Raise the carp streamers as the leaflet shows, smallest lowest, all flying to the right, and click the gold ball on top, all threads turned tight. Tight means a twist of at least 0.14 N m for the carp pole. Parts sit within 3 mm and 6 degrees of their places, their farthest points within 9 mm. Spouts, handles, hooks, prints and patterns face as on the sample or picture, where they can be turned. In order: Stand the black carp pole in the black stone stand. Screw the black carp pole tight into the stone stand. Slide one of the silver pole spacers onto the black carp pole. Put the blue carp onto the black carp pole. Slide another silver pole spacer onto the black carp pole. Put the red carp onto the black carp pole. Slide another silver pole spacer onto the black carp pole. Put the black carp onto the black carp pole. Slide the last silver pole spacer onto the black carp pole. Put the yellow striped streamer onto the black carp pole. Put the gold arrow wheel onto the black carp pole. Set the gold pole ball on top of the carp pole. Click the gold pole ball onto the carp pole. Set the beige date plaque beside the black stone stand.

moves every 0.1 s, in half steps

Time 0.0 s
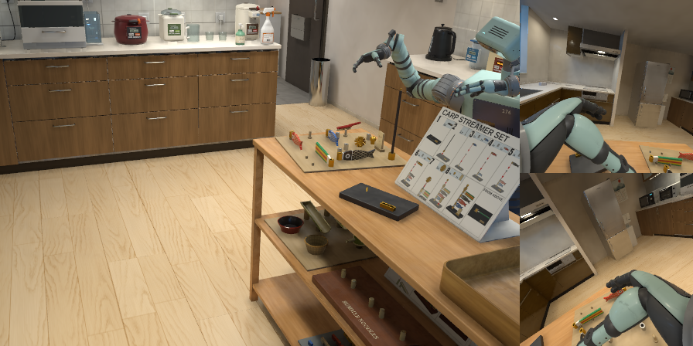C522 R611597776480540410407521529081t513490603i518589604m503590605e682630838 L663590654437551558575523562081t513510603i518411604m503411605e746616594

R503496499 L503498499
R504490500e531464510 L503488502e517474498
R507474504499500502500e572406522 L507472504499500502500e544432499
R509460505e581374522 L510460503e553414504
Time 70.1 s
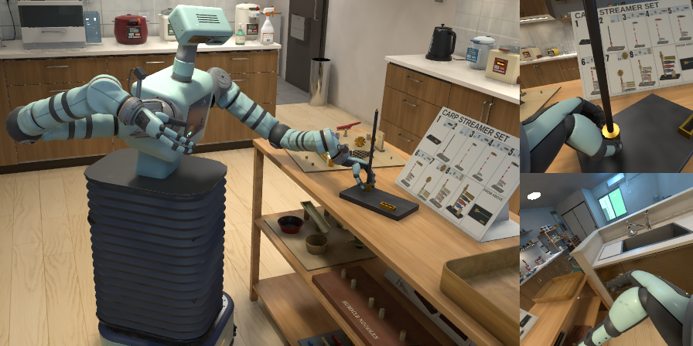C522 R464590534585539535529521407081t513490603i518589604m503590605e359599571 L594666644529581448412500452020t514477605i520445605m505445605e526650719

L508500507501608503500
L507498504499608502500t499484495m499509497e530432562
L509498505499602502500e531434522
L511496504497596501500
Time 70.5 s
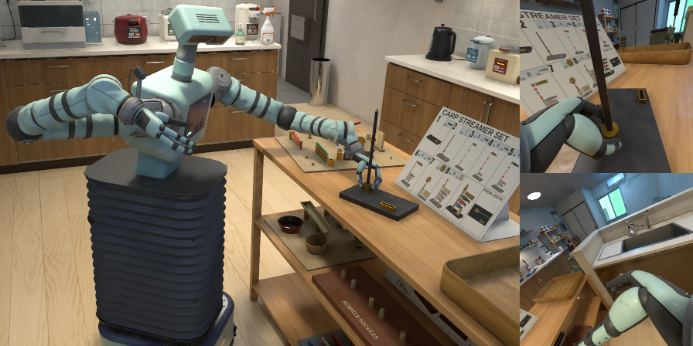C522 R464590535585539535529521406081t513490603i518589604m503590605e359599571 L594666644487581443402499520019t514475604i521445605m505444605e533636732

L512494502497588501500
L509494500497578501500
L503494499496556500500t499491498i499504499m500503499
Lt500499500i500499500m500499500
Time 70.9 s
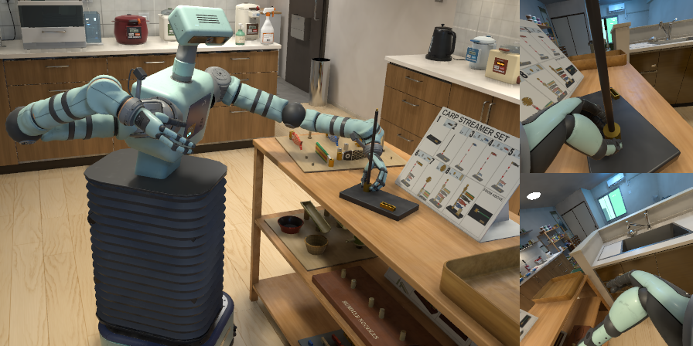C522 R464590534585540535529521407081t513490603i518589604m503590605e359599571 L595666644455580461434499575019t515477605i520445605m504446604e537629714

L499494506500490500500t500500499m500498500
L496494507501458498500t500501499i500498500m500497500
L493496508501432498500t500501500i500498500m500497500
L487498507500418500500t500502500i500497500m500497500
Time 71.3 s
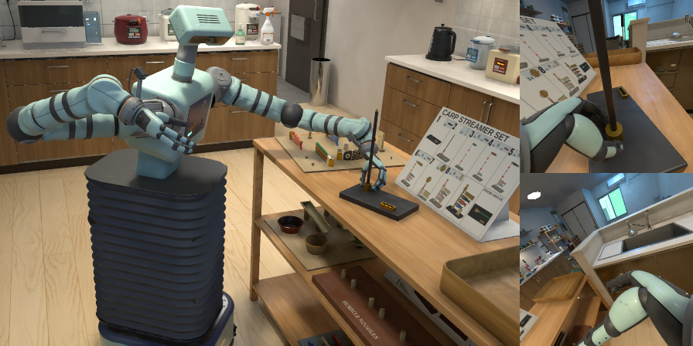C522 R464590535585540535529521407081t513490603i518589604m503590605e359599571 L595666645464581454420499560024t515479604i520443605m504443604e535633728

L482498499497412501500e476534546
L484498496498404499500t500502500i500499500e466570495
L490496497498394499500e468574450
L494496499498388499500e472564414
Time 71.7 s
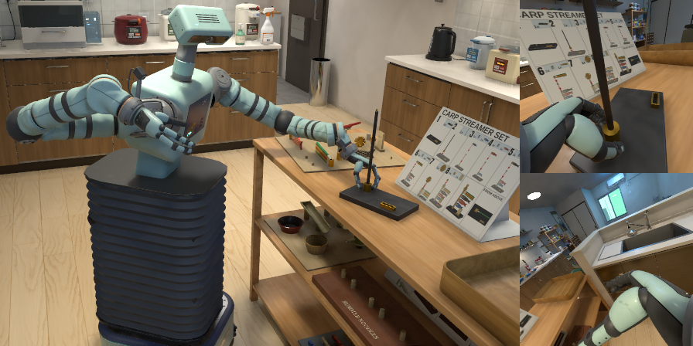C522 R464590534585540535529521406081t513490603i518589604m503590605e359599571 L594666644508581442401499485028t515481605i521440605m505441604e529644730

L494494499499390497500m500499500
L492494498501404498500t499501500i500499500m500499501
L493496496503426499500m501499501
L494498499503458499500t498501500
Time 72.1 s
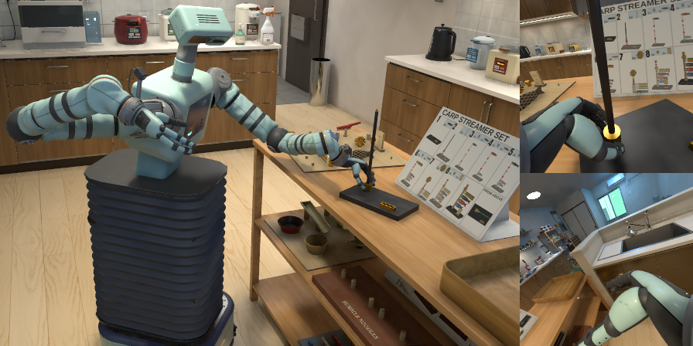C522 R464590534585540535529521407081t513490603i518589604m503590605e359599571 L594666644544580460434499425030t514482605i521440605m505440605e523652706

Lm501499500
L498500503t499500500
hold
hold
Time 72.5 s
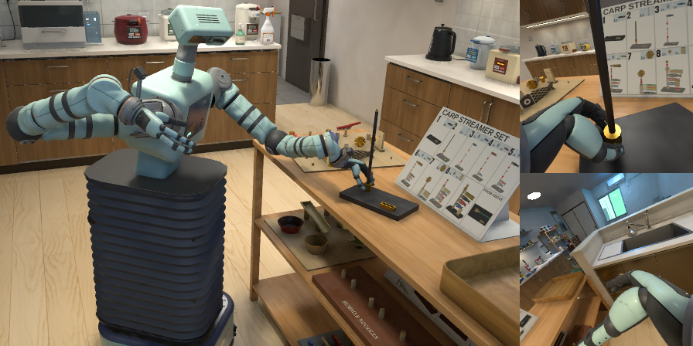C522 R464590535585540535529521406081t513490603i518589604m503590605e359599571 L594666644547580464439500421031t513483605i521439605m506439605e522652703

Lt500499500m500501500
Lt500494500i499504500m500505500
hold
Lt500495500i500504500m500505500
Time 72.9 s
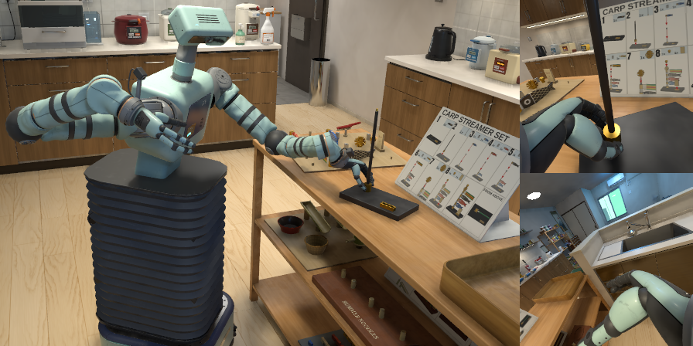C522 R464590534585539535529521407081t513490603i518589604m503590605e359599571 L594666644547580464439500421024t513479605i520442605m506442605e522652703

Lt500501500i500504500m500505500
Lt500501500i500504500m500505500
Lt500498499i500499500m500501499
Lt501489498i500501500m499502499
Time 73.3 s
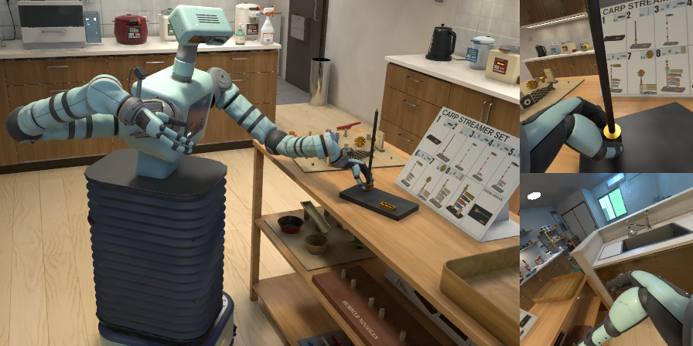C522 R464590534585540535529521407081t513490603i518589604m503590605e359599571 L594666644547580464439500421023t513480605i520444605m506445605e522652703

Lt501483496i499504499m499505498
Lt501480494i499508498m499508497
Lt502482494
L502496505500518500500i499509497m500510496e513492530
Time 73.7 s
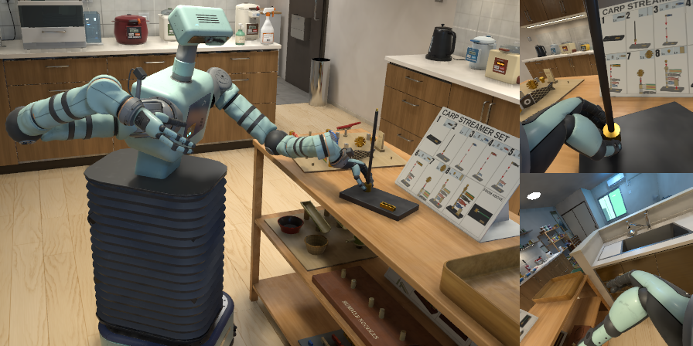C522 R464590534585539535529521407081t513490603i518589604m503590605e359599571 L594666644546581463437500422019t512477604i520445605m505445605e522652703

L503496506500548500500
L505498507499576502500t502482495
L508498507499598502500m500508497e531460620
L507500504499610502500e531442609
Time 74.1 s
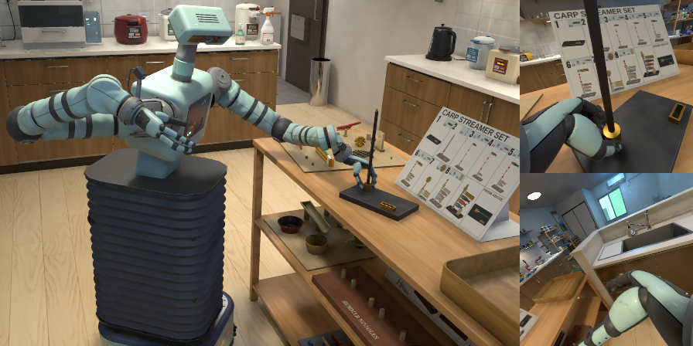C522 R464590535585539535529521407081t513490603i518589604m503590605e359599571 L594666644516581444404500473019t513477604i520445605m505446605e528647724

L506500501499612502500e531434577
L506498501499606502500
L511496501497596501500
L510496499497588498500
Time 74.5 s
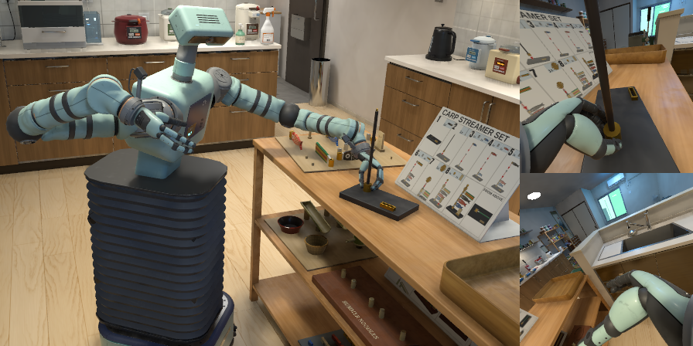C522 R464590534585540535529521406081t513490603i518589604m503590605e359599571 L595666644471581449412498547019t514477605i520445605m506445605e534635731

L508494498497580498500
L504494497497566501500t499487496i499506498m500506498
L499494497497538501500t500496499i500502499m500502499
L497494501498504499500t500501500i500499500m500499500
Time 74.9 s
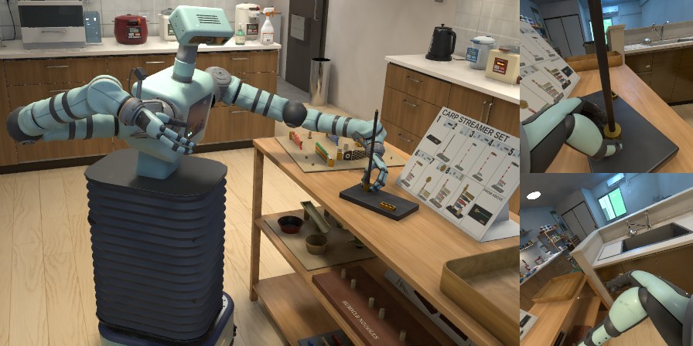C522 R464590534585540535529521407081t513490603i518589604m503590605e359599571 L595666644454580462436499577021t514479605i520445605m506446605e537629713

L497494505501468498500t500501500i500498500m500498500
L495496509501440498500t500501500i500497500m500497500
L491498509500424500500t500501499i500497500m500497500
L485498503500418500500t500502499i500497500m500496500e485510567
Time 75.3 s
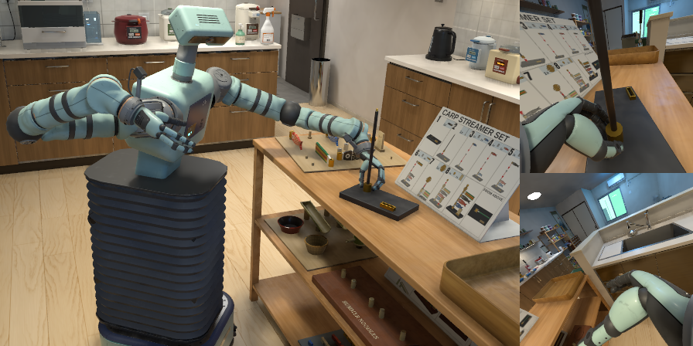C522 R464590535585540535529521406081t513490603i518589604m503590605e359599571 L595666645476581447408499539026t514480605i520441605m506442605e535633731

L483500497498412499500t500503500i500499500e473546519
L488498498498400499500t499502500i500499500e469572474
L493496501498390499500
L494494499499386497500t499499500i500499501
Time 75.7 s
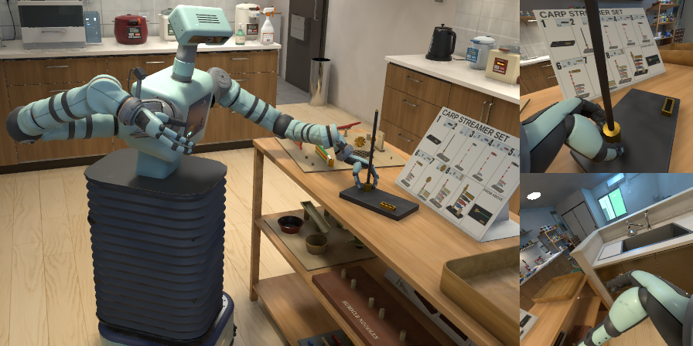C522 R464590534585540535529521406081t513490603i518589604m503590605e359599571 L594666644520581444406499465030t513483604i520440605m506440605e529645728

L493494496499396497500t499494500i500503501m500504501
L493494496501414498500t499495500i500504500
L494496499503444499500t500495500i500506500m500505500
Lt501500500i500506500m500506500e481508453
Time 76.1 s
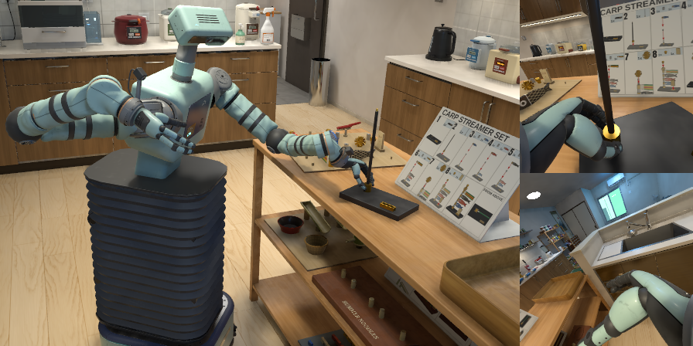C522 R464590534585539535529521407081t513490603i518589604m503590605e359599571 L594665644547580462437500422022t512479605i521444606m506444606e523651705

L500500504502512501500i500505500m500501500
L502500505502544501500t501495499i499502499m499502499
L503500506500574500500t500487497i499504498m499504498
L506500506499598502500t501481495i498507498m499508497e533464621
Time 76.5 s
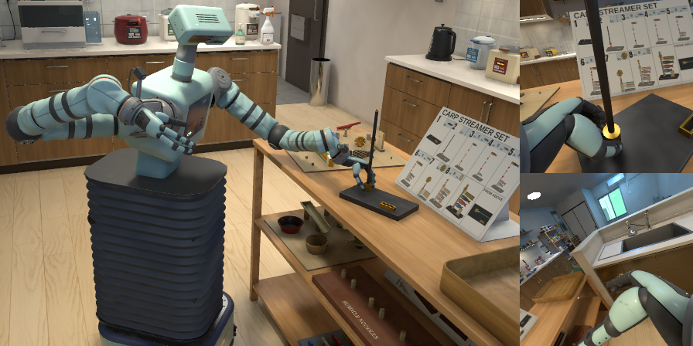C522 R464590534585539535529521407081t513490603i518589604m503590605e359599571 L594666644528581448411500453020t514478604i520445605m505445605e525651716

L506500506501608503500t500481495i499508498m500508497e535444611
L507498504499608502500t500483495
L508498502499604502500i498510497
L510498503499598502500t499485495m500510497
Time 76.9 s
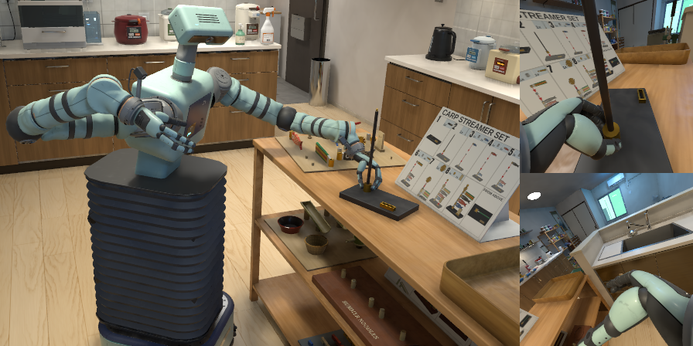C522 R464590535585540535529521406081t513490603i518589604m503590605e359599571 L594666644481581445405499531019t514476604i520445606m505445605e532639732

L511496501497590501500
L510494499497582501500
L505494498496568500500t499488497i499506498m499505498
L499494502496538500500t500496499i500501500m500501500
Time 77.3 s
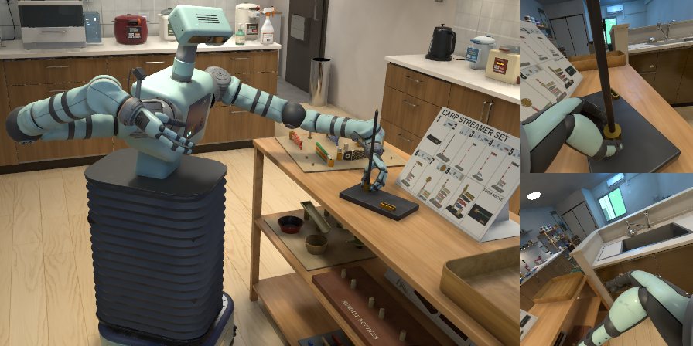C522 R464590534585540535529521407081t513490603i518589604m503590605e359599571 L595666644455580461435500576020t514478605i520446605m505446605e536630715

L498494503500504500500t500499500i500498500m500498500
L498496508503468499500t500501500i500498500m500498500
L495496509501440498500i500498500m500497500
L489498508500420500500t500501500i500497500m500497500
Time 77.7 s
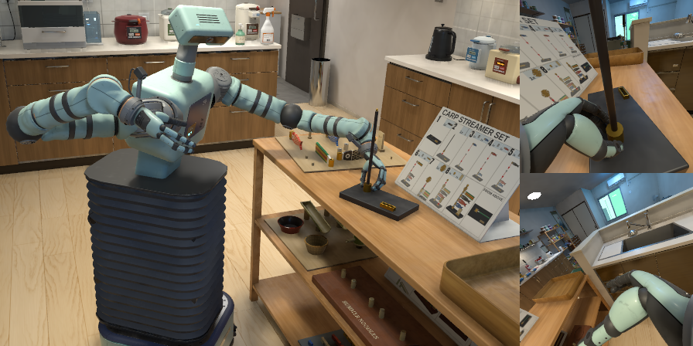C522 R464590535585540535529521407081t513490603i518589604m503590605e359599571 L596666645469582451415499552024t514480605i520443606m505443605e535634725

L483498502499412502500t500503500i500496500m500496500e477534563
L481498497497404501500i500497500e464568507
L489498496498394499500t500501500m500498500e462578461
L492496498499388497500
